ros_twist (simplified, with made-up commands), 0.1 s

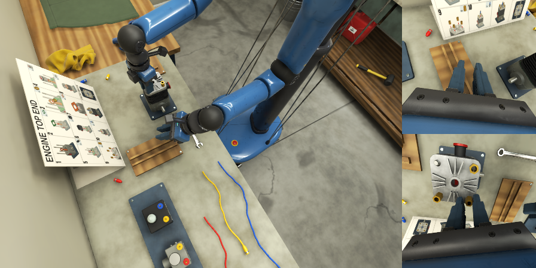R 554 185 174, 0 0 -100, -66 75 0, 19. L 512 354 127, 76 -10 -64, -14 -99 0, 20. Base. Camera 418 678 853, -6 -39 -92, -100 8 3

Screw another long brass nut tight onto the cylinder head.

right_twist: {linear: {x: 0.001, y: 0.000, z: 0.000}, angular: {x: -0.01, y: 0.05, z: 2.20}}
right_gripper: {position: 0.019}
left_twist: {linear: {x: 0.000, y: 0.000, z: 0.000}, angular: {x: 0.00, y: 0.00, z: 0.00}}
left_gripper: {position: 0.020}
cmd_vel: {linear: {x: 0.000, y: 0.000}, angular: {z: 0.00}}
